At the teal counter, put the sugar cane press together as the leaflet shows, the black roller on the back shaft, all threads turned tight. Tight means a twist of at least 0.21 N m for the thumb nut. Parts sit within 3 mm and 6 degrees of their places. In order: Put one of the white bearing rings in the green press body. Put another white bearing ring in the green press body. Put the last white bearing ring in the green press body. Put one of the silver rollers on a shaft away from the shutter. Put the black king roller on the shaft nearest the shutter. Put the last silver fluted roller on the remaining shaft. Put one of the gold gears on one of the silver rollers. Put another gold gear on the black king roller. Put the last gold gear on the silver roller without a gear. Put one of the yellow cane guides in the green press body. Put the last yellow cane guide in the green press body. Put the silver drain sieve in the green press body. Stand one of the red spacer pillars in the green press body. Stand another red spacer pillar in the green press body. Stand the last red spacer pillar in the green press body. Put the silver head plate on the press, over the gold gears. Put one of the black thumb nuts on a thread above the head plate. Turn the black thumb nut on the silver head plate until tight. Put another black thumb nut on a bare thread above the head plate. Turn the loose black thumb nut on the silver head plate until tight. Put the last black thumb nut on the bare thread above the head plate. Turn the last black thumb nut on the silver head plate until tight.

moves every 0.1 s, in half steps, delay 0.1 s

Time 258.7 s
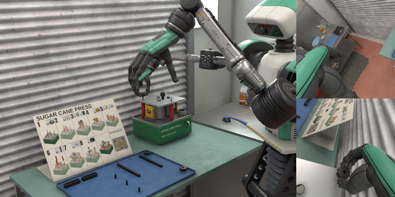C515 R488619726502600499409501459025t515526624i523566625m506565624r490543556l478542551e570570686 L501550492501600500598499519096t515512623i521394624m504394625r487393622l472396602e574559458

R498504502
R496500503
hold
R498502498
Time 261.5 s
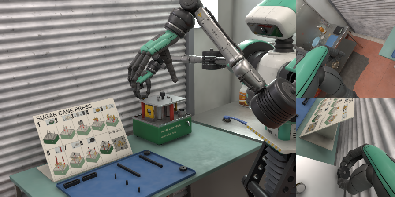C515 R488622727497600499409497459024t514526624i524565625m506566626r490543556l478542551e574570687 L501550492501600500598499519096t515512623i521394624m504394625r487393622l472396602e574559458

hold
hold
R500502500500532498500t504515496i499493498m500493498
R500502502501564494500t504516496
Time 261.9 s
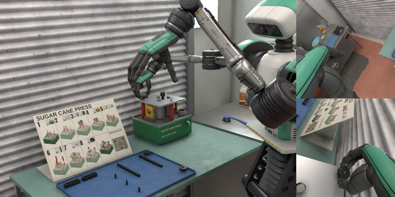C515 R488622727497600499408497460025t514526624i524565625m506566626r490543556l478542551e577569689 L501550492501600500598499519096t515512623i521394624m504394625r487393622l472396602e574559458

R502502500501582494500t503517496i498493498
R502502500500582498500m500493497
R502504500500580500500
R502504500500578498500
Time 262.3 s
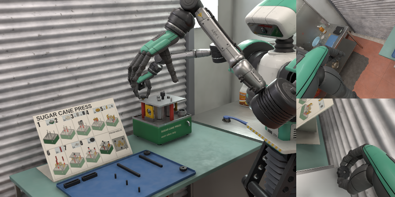C515 R488622727500600500401500514024t515527624i524566625m506566626r490543556l478542551e588557692 L501550492501600500598499519096t515512623i521394624m504394625r487393622l472396602e574559458

R502504500500580498500t503515496i499491497m500492497
R502504500500582500500
R502504500502590500500
R502502500502602500500
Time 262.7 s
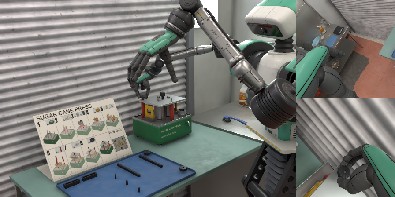C515 R488622727500600500423500564024t516527624i525566625m506566625r490543556l478542551e587555692 L501550492501600500598499519096t515512623i521394624m504394625r487393622l472396602e574559458

R500502502502612500500
R500502502502614500500e422608473
R501502504500616500500
R500502502500614498500t500514496i498491498m500494498
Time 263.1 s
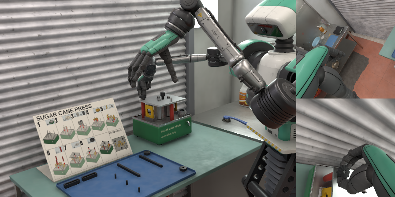C515 R488622727499600500487500599024t517527624i525566625m506565625r490543556l478542551e574574687 L501550492501600500598499519096t515512623i521394624m504394625r487393622l472396602e574559458

R500502500502588498500t500507498i499496499m500497499
Rt500501500i500501500m500501500
R502502502502484498500t501500500i500502500m500501500
R505502503500430500500t502499500i500502500m500502500e579470553
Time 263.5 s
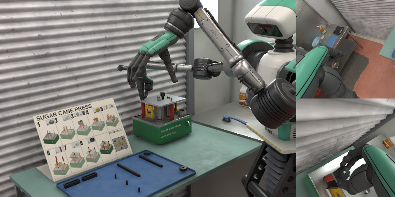C515 R488623727500600500534500594026t515525624i524566625m506566625r490543556l478542551e563579680 L500550492501600500598499519096t515512623i521394624m504394625r487393622l472396602e574559458

R505500503500396500500t501498500i500503500m500502500
R504498499500382500500t500498500m500502500
R502496498500382500500
R499496496498386500500i500501500m500502500
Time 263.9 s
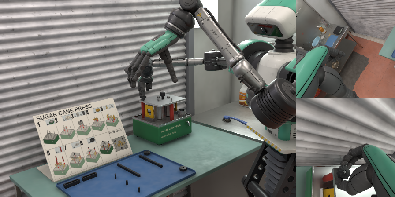C515 R488623727501600501464499593031t517523624i524569625m506569625r490543556l478542551e583563691 L501550492501600500598499519096t515512623i521394624m504394625r487393622l472396602e574559458

R500496498498394500500t499500500i500501500m500502500r500499502l500500503
R498496500498408502500i500501500
R499494504498418502500m500501500
R499496504498422502500r500500502l500499501
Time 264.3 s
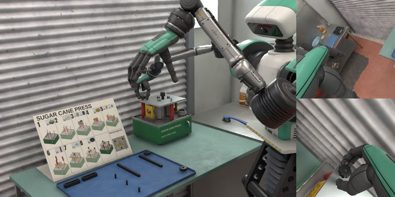C515 R488623726501600501413501549034t516522624i524571625m506571625r490542558l478542554e588554692 L501550492501600500598499519096t515512623i521394624m504394625r487393622l472396602e574559458

R499496504500422502500r500499502l500499501
R498498502500422502500t499500500r500498503l500500502
R498496500498428502500t499504500i499496500m500495500r500498507l501498505
R498498498498444502500r500499506l501498505
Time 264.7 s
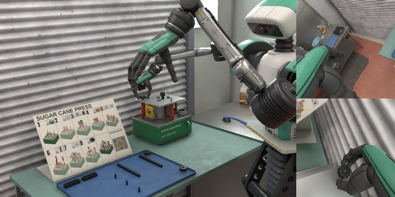C515 R488623727501600501400501497034t516522624i524571625m506571625r490540561l478541555e584563691 L501550492501600500598499519096t515512623i521394624m504394625r487393622l472396602e574559458

R500500500500462500500t499504500i499496500m500495500
R502498500502472500500t499499500i500496500m500495500
R502498500500474500500i500496500m500500499
R500498500500474500500t500504499i500499500m500498499
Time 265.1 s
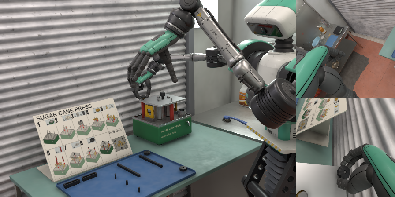C515 R488622727500600501404500470027t515524624i524567625m506567626r490540566l479539560e577569689 L501550492501600500598499519096t515512623i521394624m504394625r487393622l472396602e574559458

R500500502500472500500t501512498i499496499m500495498r500501498l500501498
R501498504502474500500t501518496i499493498m500492498r500500497l501500497
R501498504502474500500i499492497m500491497l501501497
R502498498502478500500t499516496i499490497m500490497r500500497l501501497e423476455
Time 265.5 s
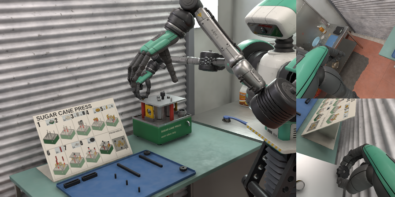C515 R488623727500600501412500453025t517527624i524567626m506566625r490540564l479539558e564571682 L501550492501600500598499519096t515512623i521394624m504394625r487393622l472396602e574559458

R501498494i498489497r500500497e450476468
R500502502500502498500l500500498e502500502
R503502504500514498500t501517495i499492498r500500497l500500498
R505498503502520500500
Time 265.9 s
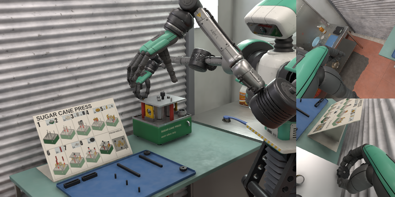C515 R488623727500600500414500448024t515526625i524565625m506565625r490540561l479540555e562570681 L500550492501600500598499519096t515512623i521394624m504394625r487393622l472396602e574559458

R502498502500522500500r500501497l500501498
R500500500500522500500
R500500500498522500500
R502500500500522500500t503517496m499490496r499501499l500501498
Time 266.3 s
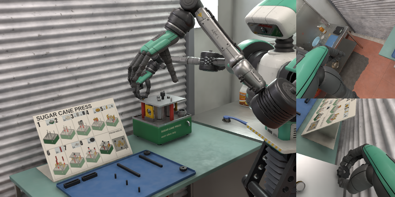C515 R488623727500600501408501461024t514527624i524565625m506566626r490541558l479541553e574571687 L501550492501600500598499519096t515512623i521394624m504394625r487393622l472396602e574559458

R502500500500522500500
R502500500500522500500
R502500500500522500500t504517495r500501499
R502500500500522500500
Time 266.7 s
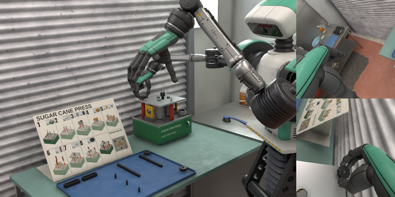C515 R488623727500600501403500475024t514527624i524565625m506566625r490542557l478542551e580566690 L501550492501600500598499519096t515512623i521394624m504394625r487393622l472396602e574559458

R502500500500530500500
R502502500500550500500
R502502500500570500500
R504502499500578500500e527452503
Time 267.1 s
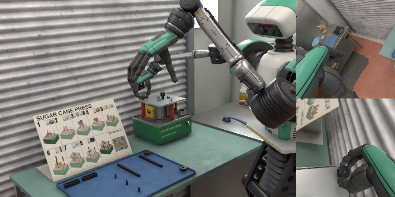C515 R488623727500600501400500502024t515527624i524566625m506565625r490542556l478542551e586558692 L501550492501600500598499519096t515512623i521394624m504394625r487393622l472396602e574559458

R502502500500578500500
R502502500500576500500
R502502498500578500500
R502504500500590500500
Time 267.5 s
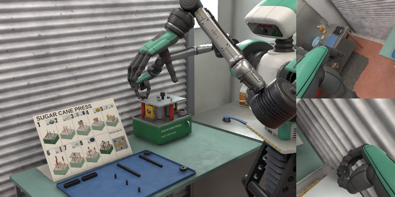C515 R488622727500600500415500553024t515527624i524566625m506566625r490542556l478542551e587553691 L501550492501600500598499519096t515512623i521394624m504394625r487393622l472396602e574559458

R500502500502602500500
R500500502502612500500
R501500504502620500500
R501502504500622500500e394622440
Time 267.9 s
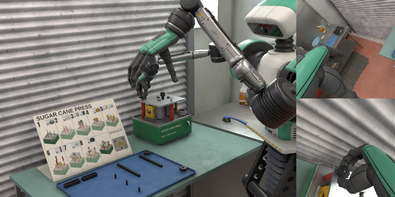C515 R488622727500600500470500595024t516527624i524566625m506565625r490542556l478542551e578572689 L501550492501600500598499519096t515512623i521394624m504394625r487393622l472396602e574559458

R500502500500618500500t501514496i498494498m500494497r500501500
R500500498502578498500t500506499i499498500m500498500
R502500498502534498500t500501500i500502500m500501500r500499500
R502500500502508498500t501499500i501502500m500501500r500499500
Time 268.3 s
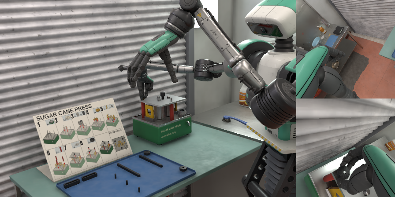C515 R488623727500600500534500594025t515525624i524565625m505565625r490543556l478542551e561581678 L500550492501600500598499519096t515512623i521394624m504394625r487393622l472396602e574559458

Rt501499500i501502500m500502500
Rt501498500i500503500m500503500
Rt501497500i500504500m500504500
Ri500503500m500503500
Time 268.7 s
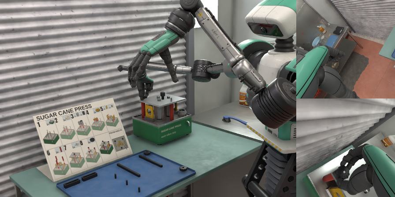C515 R488623727500600500536500593030t516523624i524568625m505568625r490542556l478542551e561581677 L501550492501600500598499519096t515512623i521394624m504394625r487393622l472396602e574559458

Rt500499500i500502500m500503500r500499502l500499502
R500498500500494500500r500499504l500499503
R502500502500460500500t499501500m501501500l501498506
R502500502500420500500i499500500r500499506l500499504
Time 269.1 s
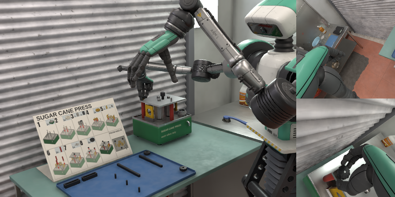C515 R488623727500600500532499595035t516521624i524571625m506571625r490541559l478541553e564581680 L501550492501600500598499519096t515512623i521394624m504394625r487393622l472396602e574559458

R504500501500394500500
R502496500500388500500r500500504l500500502
R499496496498386500500r500500502e577354535
R497496492496386501500r500500502
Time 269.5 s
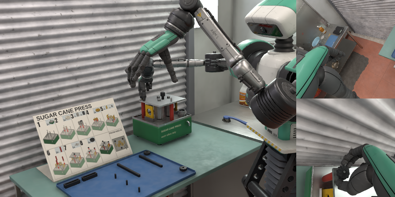C515 R488623727501600502463499593034t515522624i524571625m506571625r490540564l478540557e583563691 L501550492501600500598499519096t515512623i521394624m504394625r487393622l472396602e574559458

R502496498496400501500l500500501
R500496500498414502500
R501498504498422502500
R501498504498424502500l501500501
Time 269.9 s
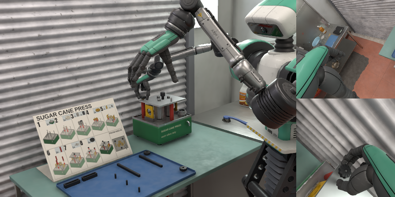C515 R488623726501600501413501549034t515522624i524571625m506571625r490540566l478540558e587553691 L501550491501600500598499519096t515512623i521394624m504394625r487393622l472396602e574559458

R498498502498424502500
R498496500498422502500t500503500i500498500m500497500l501499501
R498496500500420502500t500505500i500496500m500495500
R498496502502420502500t500505500i500496500m500495500
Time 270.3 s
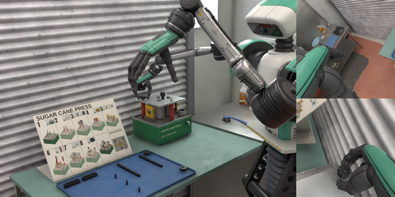C515 R488623727500600500400500498032t515523624i523570625m506570625r490540566l479539559e584562691 L501550492501600500598499519096t515512623i521394624m504394625r487393622l472396602e574559458

R498498500502428502500t500505500i500496500m500495500
R502502498500456500500t500501500i500499500m500499500
R502502498500490498500t500508498i500497499m500497499r500500499l500500499
R502500502502530498500t501516496i499495499m500495498r500500497l500500497
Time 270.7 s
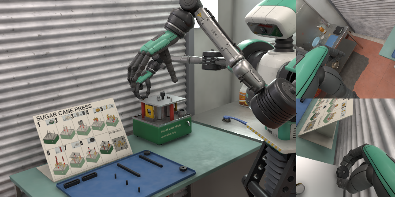C515 R488622727499600500409499460027t515525625i524567625m506567626r490540566l479539559e573571687 L501550492501600500598499519096t515512623i521394624m504394625r487393622l472396602e574559458

R502500500502560498500t501518495i499493498m500493497
R504502497500574500500r500500497
R502504498498578500500t501517495i499491498m499491497r500500497l501501498e549432514
R500504498498580500500t503516496l501501498
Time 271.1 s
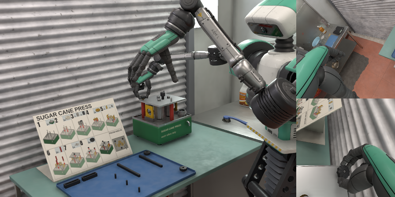C515 R488623727500600501400500498024t514528624i524567625m507567625r490540563l479539557e585559692 L501550492501600500598499519096t515512623i521394624m504394625r487393622l472396602e574559458

R500502498500580500500r500500497l501501498
R500504498502578500500r500500497l500500498
R500504498502578500500
R500504498500584500500r500501497l500500498
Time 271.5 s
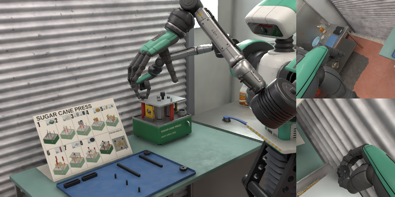C515 R488623727500600500414500550024t513528624i524567625m506567625r491540559l479540554e587553691 L501550492501600500598499519096t515512623i521394624m504394625r487393622l472396602e574559458

R500504500500596500500
R498502502502608500500
R499502504502614500500t504516496r499501499l500501499
R501504504502616500500
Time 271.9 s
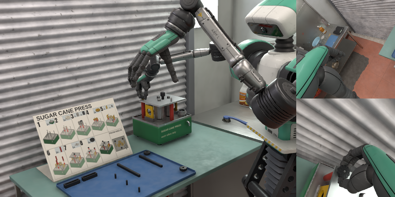C515 R488622727500600500464500593024t514527624i524566625m506566625r491541557l479540552e580569690 L501550492501600500598499519096t515512623i521394624m504394625r487393622l472396602e574559458

R500504502500616500500
R498502498502596498500t502511498i499496499m500497499
R497502496501554496500t500502500i500501500m500501500
R500502500502498498500t500499500i500501500m500501500r501500500l500499500
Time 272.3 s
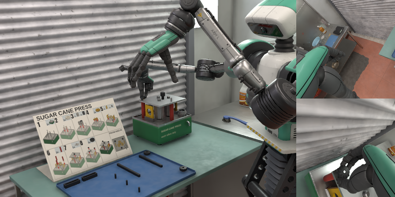C515 R488623727499600500533500594024t514527625i524566625m506566625r490541557l478541552e561582678 L501550491501600500598499519096t515512623i521394624m504394625r487393622l472396602e574559458

R503504504502442500500t500498500i500501500m500501500e565484547
R503502506502404500500t500498500i500502500m500501500
R504498501500388500500t500498500i500503500m500503500
R502496498500386500500t499497499i500503500m500504500
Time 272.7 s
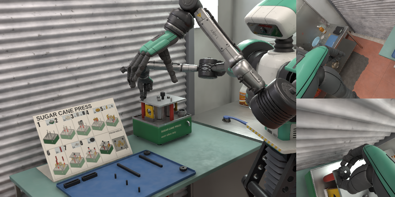C515 R488624727500600501491499600030t515523625i524568625m506568625r491541557l478540552e578573688 L501550492501600500598499519096t515512623i521394624m504394625r487393622l472396602e574559458

R499498494498386500500m500503500e561354522
R497498496498392500500
R500496502498408500500
R499494504498420502500
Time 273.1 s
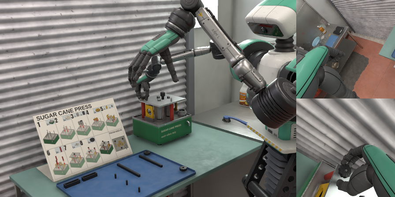C515 R488624726501600501425501566035t514521624i524571625m505571625r491541557l478540552e586552691 L501550492501600500598499519096t515512623i521394624m504394625r487393622l472396602e574559458

R499494506498424502500
R499496506500424502500t500500501
R500498502500424502500t500501501r499499504l501500502
R498496500498424502500t501505500i500495500m501495500r499499509l501499508
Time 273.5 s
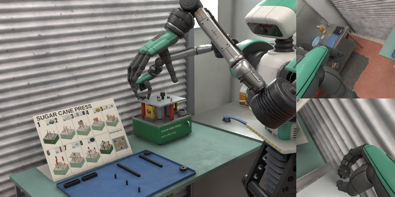C515 R488623727501600501402501519036t514520624i524571625m505571625r491541557l478540552e586557692 L501550492501600500598499519096t515512623i521394624m504394625r487393622l472396602e574559458

R498496500500422502500t501507500
R498496502500422502500t501507500i499495500m501495500
R500500500500438500500t500505500i499499500m500499500r500500502
R501502496500468500500t500503499i499497499m500498499
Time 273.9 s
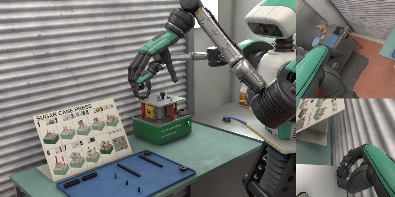C515 R488622727499600501406500467027t515525625i524568626m506567626r490540566l479539559e574571687 L501550492501600500598499519096t515512623i521394624m504394625r487393622l472396602e574559458

R502500498502506500500t500510497i499494498m500496498r500500498l500500499
R502500502502544498500t501517495i499492498m500493497r500500497l500500497
R502500500500568498500t502519495i499492498m500492497l501500497
R502502498500578500500i499492498r500500497e563422521
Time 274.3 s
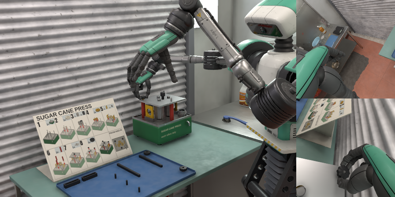C515 R488623727501600501403501477025t514527624i524566625m507567625r490540564l479539558e582565691 L501550492501600500598499519096t515512623i521394624m504394625r487393622l472396602e574559458

R502502498500578500500i499491498r500500497l501501498
R502502500500578500500m499491497l500500498
R502502500500578500500t504516495r500500497l500500498
R502502498500578500500l500500498
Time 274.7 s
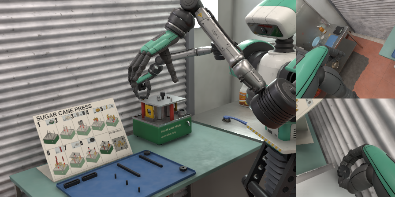C515 R488623727501600500405501530024t514527624i524566625m506567625r490540561l479540555e588554692 L501550492501600500598499519096t515512623i521394624m504394625r487393622l472396602e574559458

R500504498500580500500
R500504498502590500500r500501498l500501498
R500502500502602500500
R500502502502612500500
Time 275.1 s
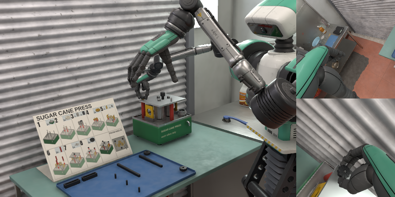C515 R488623727500600500437500578024t514528624i524567625m506567625r490540558l479540553e584558691 L501550492501600500598499519096t515512623i521394624m504394625r487393622l472396602e573559458

R501502504502616500500t504516496r500501498l500501499e423640465
R500502502502616500500
R498500500502612498500t502515496i498493498m500495498r500501499
R497502496502578498500t501507498i499498499m500498499
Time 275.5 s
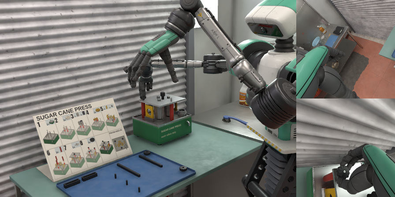C515 R488623727499600500511500599024t515526624i524565625m506564624r490541556l478541552e566581681 L501550492501600500598499519096t515512623i521394624m504394625r487393622l472396602e574559458

R499500496502536498500t500501500i500501500m500501500r500499501l500499501
Rt501499500i500501500m500501500
Rt501498500i500501500m500501500
R500500500t501498500i500502500m500502500
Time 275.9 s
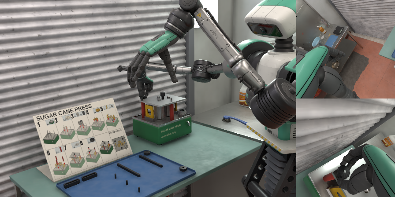C515 R488623727500600500536500593027t515525624i524567625m506567625r490541557l478540552e561581677 L501550492501600500598499519096t515512623i521394624m504394625r487393622l472396602e574559458

Rt500497500i500503500m500503500
Rt500498500m500502500
Rt500499500i500502500m500502500r500500502l501500501
Rr500500504
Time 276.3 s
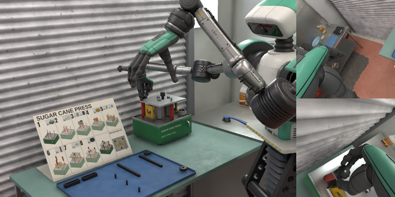C515 R488623726500600500536500593033t515523624i524570625m506570625r490540558l478540552e561582677 L501550492501600500598499519096t515512623i521394624m504394625r487393622l472396602e574559458

Rr500499504l501499505
R502498500m501501500r500500505
Rr500500504
Rr500501503l500500502
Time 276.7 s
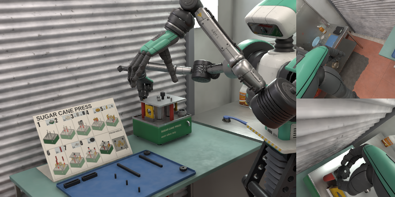C515 R488623727500600501536500593033t515523624i524571625m506571625r491540563l479539557e561582677 L501550492501600500598499519096t515512623i521394624m504394625r487393622l472396602e574559458

Rr500500502l500500502
hold
R500498502500484500500
R501500504500444500500
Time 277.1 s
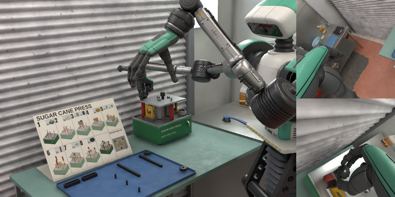C515 R488623727500600501532499595034t515523624i524571625m507571625r491540566l479539559e562582678 L501550492501600500598499519096t515512623i521394624m504394625r487393622l472396602e574559458

R503500506500408500500
R504498501500390500500
R504496497498386500500
R501496492498386500500e565344525
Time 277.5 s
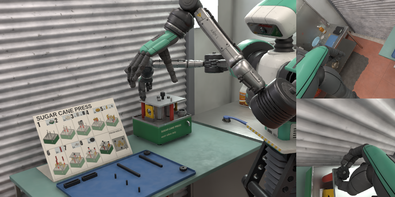C515 R488624728501600501464499593034t515522624i524571625m507571625r491540566l479539559e582567691 L501550492501600500598499519096t515512623i521394624m504394625r487393622l472396602e574559458

R499496492496392501500
R500496500496406503500
R498496502498418502500
R499498504498424502500
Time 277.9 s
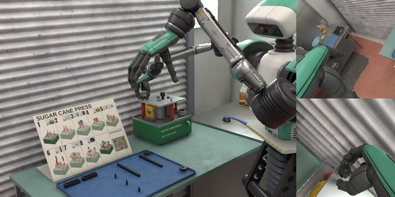C515 R488623726501600501414501550034t515522624i524571625m507572625r491540566l479539559e587552691 L501550491501600500598499519096t515512623i521394624m504394625r487393622l472396602e574559458

R501498504498426502500
R500498502500424502500
R498496500500424502500t500504500i500495500m500496500
R498498500500422502500
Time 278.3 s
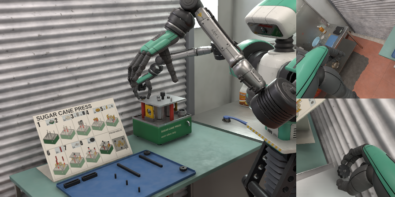C515 R488623727500600501400500501033t515523624i524570625m507571625r491540566l479539559e585560692 L501550492501600500598499519096t515512623i521394624m504394625r487393622l472396602e574559458

R496498503500422502500t500504500i500495500m500496500
R500500500500434500500t500504500i499500500m500501500
R501502496500464498500t500501500i499498500m500499500
R502500498502502498500t500509498i499495499m499497499r499500499l500500499
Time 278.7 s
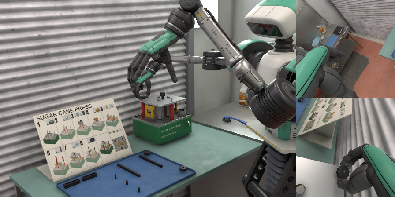C515 R488623727500600500409500459028t515525625i524568626m507569625r491540566l479539559e572572687 L501550492501600500598499519096t515512623i521394624m504394625r487393622l472396602e574559458

R502500502502542500500t501515496i499492498m499493498r500500497l500500497
R502500500502566500500t501512497i499494498m500495498l501500497
R504502497500576500500t501512497i499494498r500500497e565420523
R502502500500578500500t502512497i499492498m500494498r500500497l501501498
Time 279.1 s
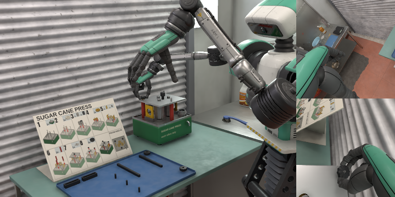C515 R488623727501600501400501496025t514527624i524567625m506568625r490540563l479539556e584561691 L501550492501600500598499519096t515512623i521394624m504394625r487393622l472396602e574559458

R502502500500580500500t503514497i499491498m500493498l500500498
R502502500500580500500t503515496m499492497r500500497l500500498
R502502498500578500500r500500497l500500498
R500502500500578500500t503514496l500501498
